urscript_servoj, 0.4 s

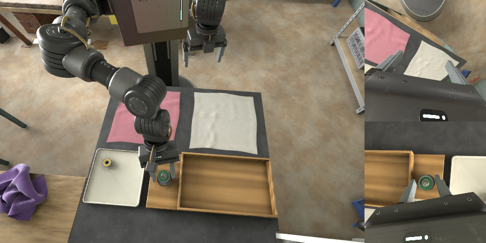R joints 106 7 -110 68 -67 -4 -27, 720 -103 84, 47 -1 -88, -2 -100 0, 49. L joints 131 18 -95 127 -71 35 -158, 373 105 192, 0 0 -100, 0 100 0, 110. Torso joints 583. Camera 859 -79 718, -44 11 -89, 21 98 1
servoj([1.8548, 0.1239, -1.9129, 1.1902, -1.1657, -0.0660, -0.4647]) # right
rq_move(143) # right
servoj([2.2798, 0.3227, -1.6656, 2.2114, -1.2444, 0.6123, -2.7512]) # left
rq_move(0) # left
set_torso([0.583])

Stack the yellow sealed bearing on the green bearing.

servoj([1.9242, 0.2756, -1.8707, 1.3889, -1.2252, -0.0755, -0.4329]) # right
rq_move(144) # right
servoj([2.2796, 0.3194, -1.6662, 2.2079, -1.2450, 0.6128, -2.7521]) # left
